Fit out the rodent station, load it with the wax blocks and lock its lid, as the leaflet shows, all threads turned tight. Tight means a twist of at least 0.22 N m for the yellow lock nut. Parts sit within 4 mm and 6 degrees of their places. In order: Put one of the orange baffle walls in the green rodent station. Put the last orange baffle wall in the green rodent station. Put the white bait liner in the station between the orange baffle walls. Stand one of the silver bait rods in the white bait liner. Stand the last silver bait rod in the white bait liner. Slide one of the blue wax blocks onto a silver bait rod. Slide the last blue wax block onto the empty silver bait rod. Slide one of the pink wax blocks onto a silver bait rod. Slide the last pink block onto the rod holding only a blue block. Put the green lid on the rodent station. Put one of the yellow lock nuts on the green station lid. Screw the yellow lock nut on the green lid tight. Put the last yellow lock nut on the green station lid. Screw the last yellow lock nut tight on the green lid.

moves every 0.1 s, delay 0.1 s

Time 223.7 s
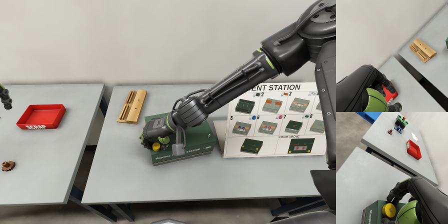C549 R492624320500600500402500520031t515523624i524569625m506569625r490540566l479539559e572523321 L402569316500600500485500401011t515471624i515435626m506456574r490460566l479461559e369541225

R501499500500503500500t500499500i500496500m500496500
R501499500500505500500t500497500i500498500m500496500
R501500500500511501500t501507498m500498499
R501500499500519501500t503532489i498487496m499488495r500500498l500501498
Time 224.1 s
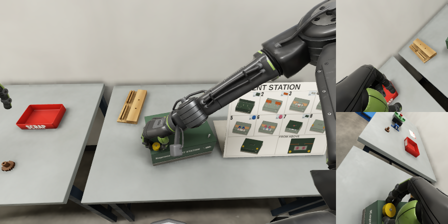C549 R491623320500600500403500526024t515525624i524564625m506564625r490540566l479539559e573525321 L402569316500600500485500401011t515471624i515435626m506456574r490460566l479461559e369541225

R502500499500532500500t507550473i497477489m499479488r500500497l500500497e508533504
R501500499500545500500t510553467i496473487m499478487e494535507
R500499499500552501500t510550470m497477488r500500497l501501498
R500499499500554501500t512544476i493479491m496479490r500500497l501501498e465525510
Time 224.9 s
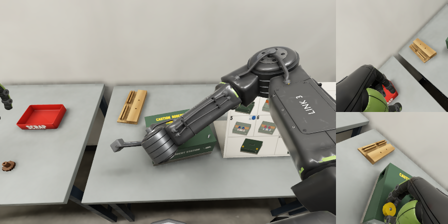C549 R492624321499600500503500600017t513530624i523563625m506561624r490540560l479540554e560549326 L402570316500600500485500401011t515471624i515435626m506456574r490460566l479461559e369541225

R501500500500555500500t506513497i499494498m499497499l500501498e463520496
R501499501501554500500t505512497i499494498m500498499r500501498l500501498e464502496
R501499501501537500500t505513497i499493498r500501498e474492497
R501499501501516500500t505518495i499491498m500496499l500501499
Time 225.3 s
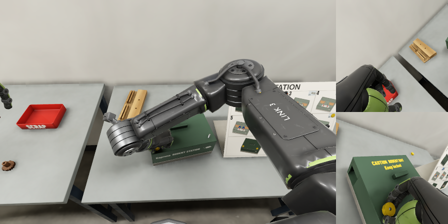C549 R492624321500600500572500570019t514528624i523563625m506562624r490541557l478541551e545555325 L402569316500600500485500401011t515471624i515435626m506456574r490460566l479461559e369541226

Rt507527491i498487496m500491497r499502499
Rt507528490i498486495m500490496
Rt506524492i498487496m500492497r500501500
Rt502510498i500495499m500497499
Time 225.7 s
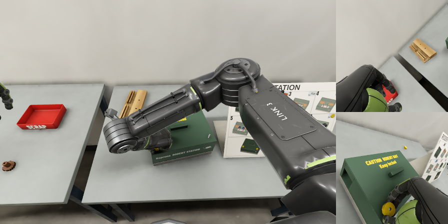C549 R492624321500600500576500565018t515529624i523563625m506561624r490543556l478542551e542555325 L402570316500600500485500401011t515471624i515435626m506456574r490460566l479461559e369541226

R500499502500498500500t499499500i500501500m500501500r500499500
R500498501500490500500t500497500i500503500m500504500r500499500
R500497501500480500500t500496500i500505500m500506500
R500497500500470500500t501494500i500508500m500509501r500499504l500500502e511483503
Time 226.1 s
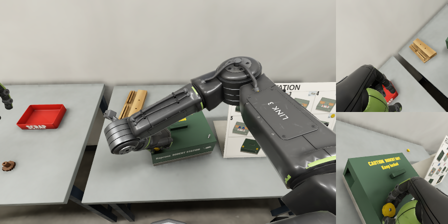C549 R492624321500600500569500572024t514526625i523565625m506564624r490542556l478542551e543554325 L402570316500600500485500401011t515471624i515435626m506456574r490460566l479461559e369541225

R501498499500463500500t501496500i500506500l501498505
R501500499500461500500i500503500r500499507l500499503
R501501499500461500500r500499505l501498505e521483501
R501501499500473500500t500501500r500499505l500500503
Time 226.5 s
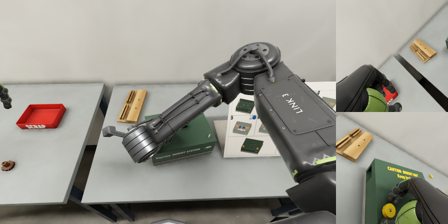C549 R492623321500600500523500597035t515521625i524572625m506571625r490541562l478540555e550546326 L402569316500600500485500401011t515471624i515435626m506456574r490460566l479461559e369541225

Rr500500502
Rr500500502l500500502
hold
Rt500504500i500496500m500497500l501499502
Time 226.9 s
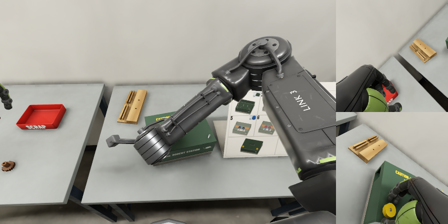C549 R492624321500600500506500600034t515522625i524572625m506571625r490540565l478540558e554544326 L402569316500600500485500401011t515471624i515435626m506456574r490460566l479461559e369541225

Rt500512500i500488500m500488500
Rt500512500i500488500m500488500
Rt500503499i500499499m500500499
Rt501508497i499500498m500502498r500500499l500500499
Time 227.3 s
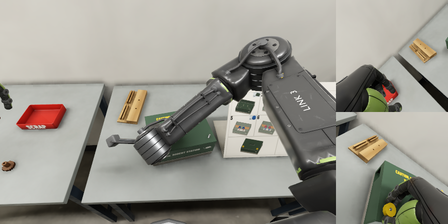C549 R492624321500600500507500600021t515527626i524563626m506563626r490540566l479539560e554544326 L402569316500600500485500401011t515471624i515435626m506456574r490460566l479461559e369541225

R500500500500503500500t501515496i499495498m500495498r500500498l500500498
R500499501501507500500t501517497i499491499m500492499r500500497
R500499501501511501500t502517496m500492499l500500498
R500500501500515501500t503519495i499492498r500501498
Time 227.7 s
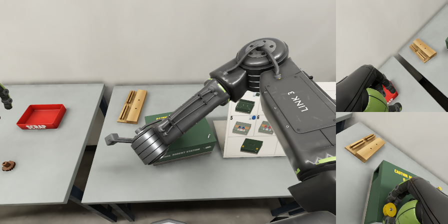C549 R492624321500600500513500599021t513527625i524563626m506563625r490540564l479539558e552544327 L402569316500600500485500401011t515471624i515435626m506456574r490460566l479461559e369541225

R501500500500517500500t505521494i499492498m499493497
R501500500501519500500t507522494m499492497
R501500500501520500500t509523493i499492497m499491496l500501499e487508499
R501500500500521500500t508523493i498491497r500500499
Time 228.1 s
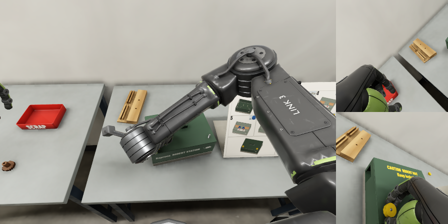C549 R492624321500600500537500593020t508528625i524562626m506563625r490541562l479539557e549548326 L402569316500600500485500401011t515471624i515435626m506456574r490460566l479461559e369541225

R500499500500515500500t509524493i498490497m500491496
Rt510525493
R500499500501502501500t511525492i498489496m500490496r500500499l501500499
Rt512527492
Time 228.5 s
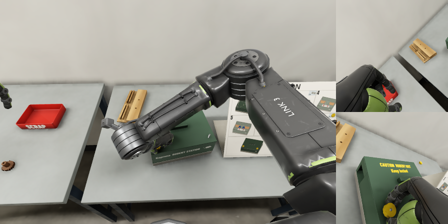C549 R492623321500600499552500585018t505528624i524561625m506562625r490541562l478540556e545550326 L402569316500600500485500401011t515471624i515435626m506456574r490460566l479461559e369541226

Rt512528491i498488496m499489496
Rt511525493i498490497m499490496
R500499500501499500500t504510498i499496499m500496498
R500499501501498500500t500499500i500501500m501501500
R500498500500490500500t500497500i500503500m501503500
R500496500500480500500t500495500i500505500m500505500e508487501
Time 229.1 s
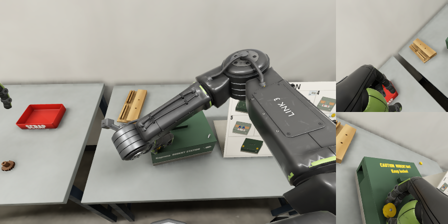C549 R492623321500600500551500586019t505528624i525562625m506562625r490541561l479540555e546550326 L402569316500600500485500401011t515471624i515435626m506456574r490460566l479461559e369541225

R500496499500471500500t504491500i499510500m500510500r500500502l500500502e516483502
R501498499500464500500t507494500i499507500m500509500l500499502e522484501
R502500499500461500500t507498500m500504500l500499503
R501501499500461500500t505501500r500500502e528485499
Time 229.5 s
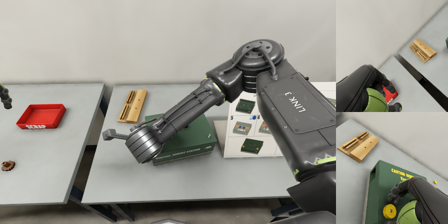C549 R492623321500600500514500599036t509520624i524571625m506572625r490541562l479540556e552544326 L402569316500600500485500401011t515471624i515435626m506456574r490460566l479461559e369541225

R501501499500474501500t503502500l500500502
R501500499500489501500t502501500r500500502
Rl500500501
Rt501500500r500500502
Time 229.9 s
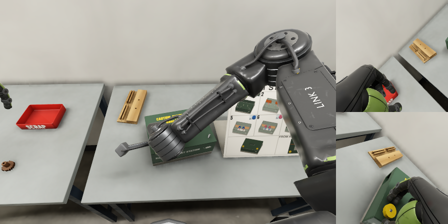C549 R491623321499600500475500597035t514522624i524571625m506572625r490541564l479539559e561540326 L402569316500600500485500401011t515471624i515435626m506456574r490460566l479461559e369541225

Rt501504500i500496500m500497500
Rt501512500i500488500m500488500
Ri500488500
Rt500502499i500499499m500497499
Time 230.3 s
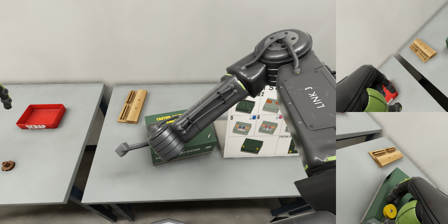C549 R491623321499600499475500597027t515525625i524567626m506568625r490541566l479539559e561540326 L402569316500600500485500401011t515471624i515435626m506456574r490460566l479461559e369541225

Rt502519493i498495497m499496496r500500498l500500499
Rt505541480i497484492m499485491r500500497l501500497
Rt508554465i496474487m499476486
R502499501501503500500t507551467m499477487r500500497l501501497
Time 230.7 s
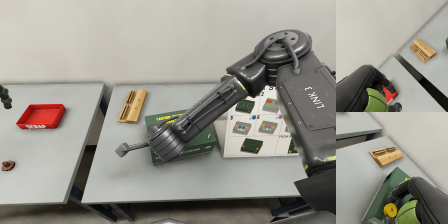C549 R491624320499600499475501597018t516529624i523562624m506563624r490541565l479539558e561540326 L402569316500600500485500401011t515471624i515435626m506456574r490460566l479461559e369541225

R502498502501507500500t505551466i496472487m499474486r499500497
R502498502500512500500t505550467m500474486l500500498
R502499502500515500500r500500497l500500498
R503499501501518500500t505551466l500500498e485504501
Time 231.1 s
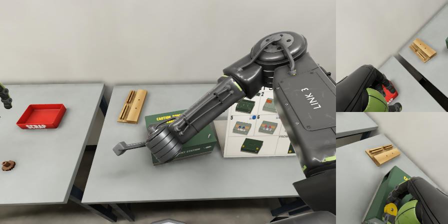C549 R491624320499600499484501599016t518531623i523561624m506563624r490541561l479540555e559542326 L402569316500600500485500401011t515471624i515435626m506456574r490460566l479461559e369541226

R503499500501519500500
R503499500500520500500i497473486r500501497l500501498
R503499500500521500500
R503499500500515500500
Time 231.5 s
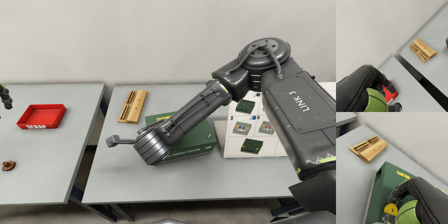C549 R491624321499600500510501599015t518531623i522561624m505563624r490541559l479540553e553545326 L402569316500600500485500401011t515471624i515435626m506456574r490460566l479461559e369541225

hold
Rt504551466i496474487m499475486r499501499l500501499
hold
R503499500501501499500
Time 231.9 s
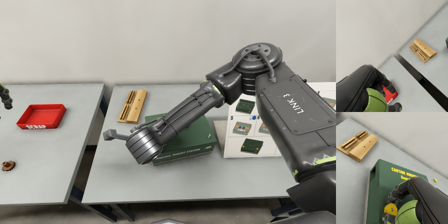C549 R491624321499600500523501597016t517531623i523560624m506563624r490542556l478542551e551547326 L402569316500600500485500401011t515471624i515435626m506456574r490460566l479461559e369541225

R503499500500508499500t503550467r500501499
R503499500500515500500
R503499500500513500500
hold
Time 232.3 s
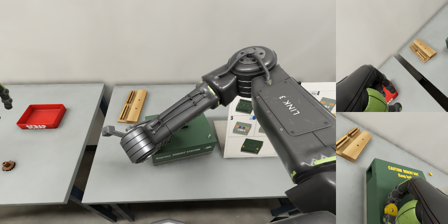C549 R491624321499600500536501593016t514531623i523560624m507564624r490543556l478542551e549548326 L402569316500600500485500401011t515471624i515435626m506456574r490460566l479461559e369541225

Rt507550468i496476488
Rt507549469m498475486
R504499499500501500500t507549470i496478489m498475487
R504499500500508500500t506548471i495480490e493499499
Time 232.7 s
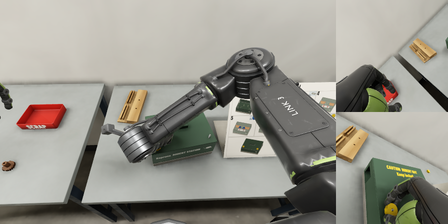C549 R491624321499600500538501592015t514531623i525558624m506564624r490543556l478542551e548549326 L402569316500600500485500401011t515471624i515435626m506456574r490460566l479461559e369541225

R505499499500515499500t506547472e491503499
R505499499500513499500t507548471i497477489
Rt507550468i499474487m501474486
R505499498500502500500t507550467m501474485
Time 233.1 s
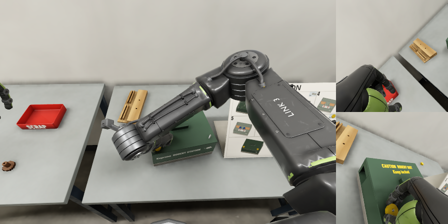C549 R492624321499600500552500586015t514531623i523560624m504563624r490543556l478542551e546550325 L402570316500600500485500401011t515471624i515435626m506456574r490460566l479461559e370541225

Rt507550468i496476488
Rt505545475i497479490m501477488
Rt501521493i499491497m500490496
R505499498500498499500t500499500i501500500m501501500
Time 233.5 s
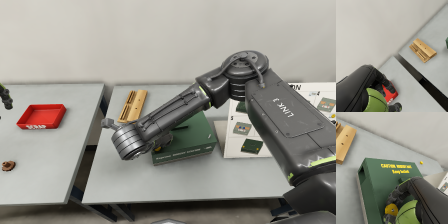C549 R491624321499600500552501585016t514531623i522560624m502563624r490543556l478542551e546551325 L402569316500600500485500401011t515471624i515435626m506456574r490460566l479461559e370541225

R505498498500490499500t500497500i501502500m502503500
R504497498500480499500t499496499i500504500m501505500
R503496499500470500500t498492499i500510500m501510500r500499504l500499503
R501497500500464500500t498493500i501511500m502506501r500499503e521481501
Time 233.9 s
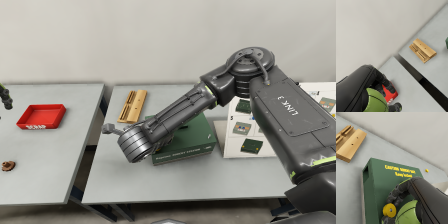C549 R492623321500600500534500594025t515525624i523564625m504567624r490543556l478542551e548549326 L402569316500600500485500401011t515471624i515435626m506456574r490460566l479461559e369541225

R500500500500461500500t499496501i501506501r500498507l501498506
R500502499500461500500t500500501r500499504l500499503
R501501498500473500500l500500503
Rt501502500i500499500r500500502l500500502
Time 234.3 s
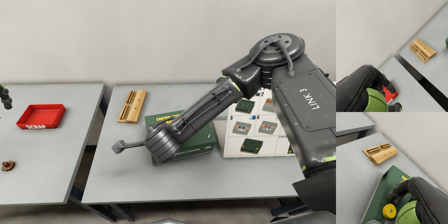C549 R491624321500600500480500598037t514520624i524572626m506572625r490541562l478540556e559542326 L402569316500600500485500401011t515471624i515435626m506456574r490460566l479461559e369541225

R501499499500498500500r500500502
Rr500500502
Rr500500502l501500501
Rt500503500i500496500m501497500l501499502
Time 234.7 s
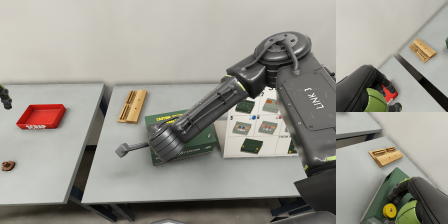C549 R491624321500600500475500597035t515522624i524572626m506572625r490541564l478540558e561541326 L402569316500600500485500401011t515471624i515435626m506456574r490460566l479461559e369541225

Rt500511500i500487500m501488500
Rt500511500
Rt500502500i500493500m500493500
Rt500507498i499496498m499497498
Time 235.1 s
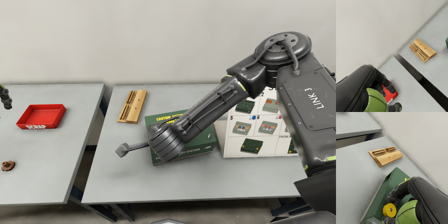C549 R491624321500600500475500597021t515526625i524562626m507563626r490541566l479539560e561541326 L402569316500600500485500401011t515471624i515435626m506456574r490460566l479461559e369541225

Rt503531488i497485494m499486493r500500498l500501498
Rt507550473i496476489m498477487r500500497l501500497
Rt509556463i495471485m498473484l501500497
Rt508554464r500500497l501500497
R503499500500503500500i500470484m497473484r500500497e497499500
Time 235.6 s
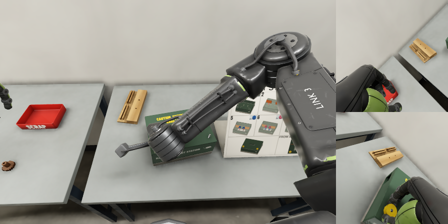C549 R491624320500600500475500597017t518529624i519561625m507562625r490541563l479539557e561541326 L402569316500600500485500401011t515471624i515435626m506456574r490460566l479461559e369541225

R502499500500507501500t504552466i496471485l500500498e492499500
R502499500500512500500t503549468i496473486m498474485r500500497l500500498
R502499500500515500500t502547472i496475488m498476486l500500498
R502499500500517500500t501544475i496477490m499478488r500501497l500501498
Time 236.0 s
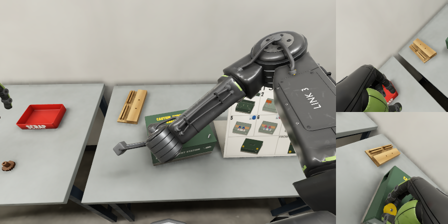C549 R491624321499600499484500599015t519530624i524560625m506562625r490540560l479539554e559541326 L402569316500600500485500401011t515471624i515435626m506456574r490460566l479461559e369541225

R502499500500519500500t501543477i496478490l500501498
R503499500500520500500t500541478m500479489
R504499499500521500500t500543476i502473488m503479489r499501499l500501499
R505499499500515499500t500545474i502472487m505479488
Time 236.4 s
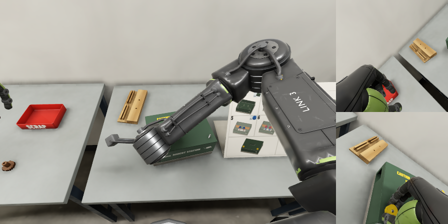C549 R491624321499600500510501599015t518531624i517561625m500560624r490541557l479540552e554545326 L402569316500600500485500401011t515471624i515435626m506456574r490460566l479461559e370541225

hold
Rt498544475i497477489r500501499l500501499
Rt497542478i497478490m501479489
R503499499500501500500t496540480i496481492m501480490r500501499
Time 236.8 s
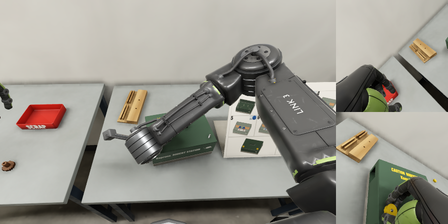C549 R491624321499600500523500597015t518530624i524559625m504561625r490542557l478541551e551547326 L402569316500600500485500401011t515471624i515435626m506456574r490460566l479461559e369541225

R504499499500507500500t497537481i495492496m502479489e495499500
R505499499500515500500t497535483i496493497m502479489
R506500499500513499500t498534484i497491496
R506499499500507499500
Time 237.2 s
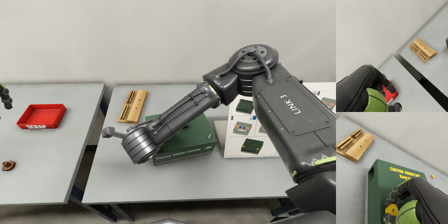C549 R491624321499600500533500594013t514531623i524555624m505564625r490543556l478542551e549548326 L402569316500600500485500401011t515471624i515435626m506456574r490460566l479461559e370541225

Rm495480491
Rt501534484i497493497m494478489
hold
R506499499500504500500t504534484m495476488
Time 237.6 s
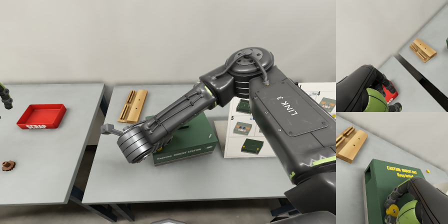C549 R491624321499600500539500592013t511531623i523553623m510565626r490543556l478542551e548549326 L402569316500600500485500401011t515471624i515435626m506456574r490460566l479461559e370541225

R505499500500512500500t505535483
R505499500499515499500t507536483i499493497m494476488
hold
R505499499500503500500t510535484i500498499m495474487
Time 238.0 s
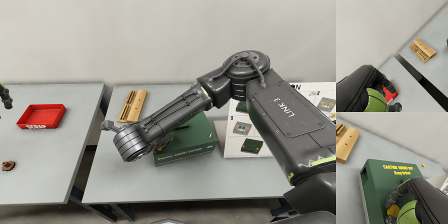C549 R491624321499600500550500586011t508532623i522550622m510565626r490543556l478542551e546551326 L402569316500600500485500401011t515471624i515435626m506456574r490460566l479461559e370541225

R504499498500501500500t510536482i500501500m500473485
hold
hold
Rt504521492m501484493
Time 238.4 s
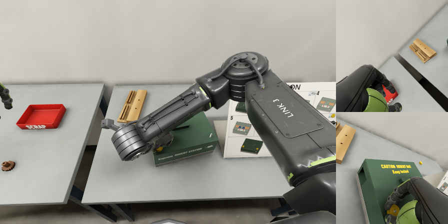C549 R492624321500600500552500585011t511532623i522550622m504566626r490543556l478542551e546551326 L402569316500600500485500401011t515471624i515435626m506456574r490460566l479461559e369541225

Rt499501500m501498500
Rt499497500i500502500m501501500
Rt499496500i501504500m501503500
R502500499t501491500i501513502m501508499r500499502l500499501
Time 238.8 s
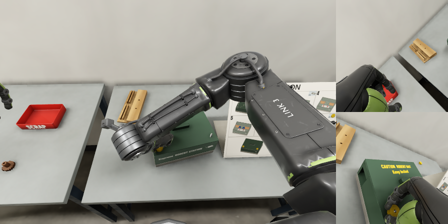C549 R492624321500600500552500585014t511530623i522550621m505567626r490543556l478542551e546551326 L402569316500600500485500401011t515471624i515435626m506456574r490460566l479461559e369541225

Rt503490501i502519503m501509499r500499504l500498504
Rt503494501i501517503m501508499l501497504
Ri500509502m501502500r500499506l501499505
Rt502501500m500496500
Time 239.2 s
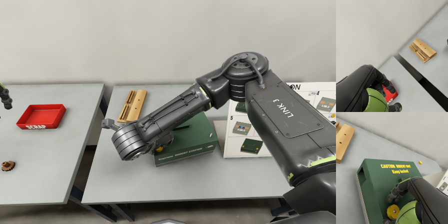C549 R492624321500600500552500585037t513521624i524569624m506576625r490542559l478540554e546551326 L402569316500600500485500401011t515471624i515435626m506456574r490460566l479461559e369541225

Rm500495500r500501503l500500503
Rm500496500r500500502
Rr500500502l500500502
R503498499500497500500
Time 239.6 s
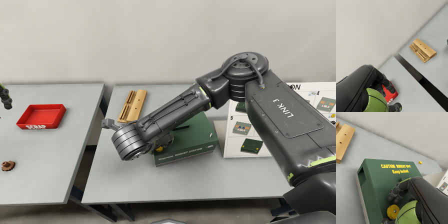C549 R492624321500600500552500585035t515522624i524572625m507572625r490542564l478539558e546551326 L402569316500600500485500401011t515471624i515435626m506456574r490460566l479461559e369541225

R506497497500492500500r500499501l501500501
R508496497500486500500r500499501
R505497498500479500500e514486502
R502498499500472500500e518484502
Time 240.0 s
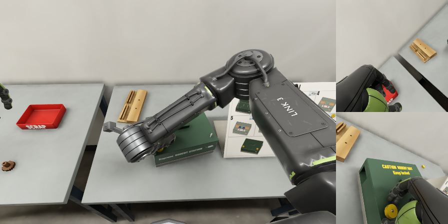C549 R494623320500600500542500591035t515522624i523572625m507572625r490540566l479539559e549550326 L402569316500600500485500401011t515471624i515435626m506456574r490460566l479461559e369541225

R501499500500463500500
R501499500500457500500e532481499
R501499500500455500500
R501500499500455500500e538482495
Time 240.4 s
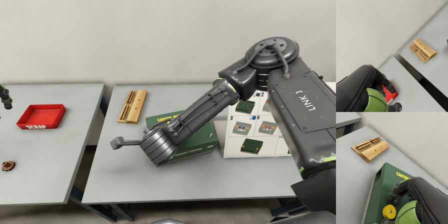C549 R494623320500600500492500600035t515522624i523572625m507572625r490540566l479539559e559542326 L402569316500600500485500401011t515471624i515435626m506456574r490460566l479461559e369541225

R501501499500455500500
R501501499500463500500e527486493
R501500500500480501500
hold
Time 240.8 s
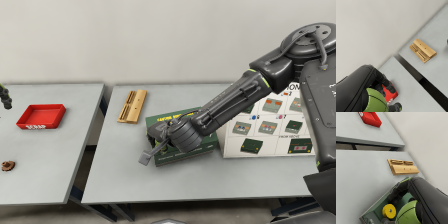C549 R493623320500600500435500576035t515522624i523572625m507572625r490540566l479539559e573536324 L402569316500600500485500401011t515471624i515435626m506456574r490460566l479461559e369541225

hold
hold
hold
hold
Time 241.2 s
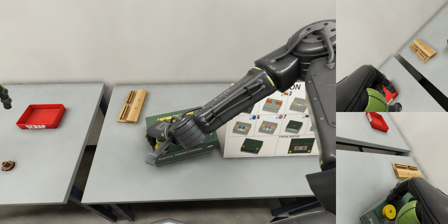C549 R493623320499600499431500573035t515522624i523572625m507572625r490540566l479539559e574535323 L402569316500600500485500401011t515471624i515435626m506456574r490460566l479461559e369541225

R502500500
hold
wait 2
Rt501515497i499492498m499493498r500500499l500500499
Rt503535488i498482495m499483494r500500497l500500498
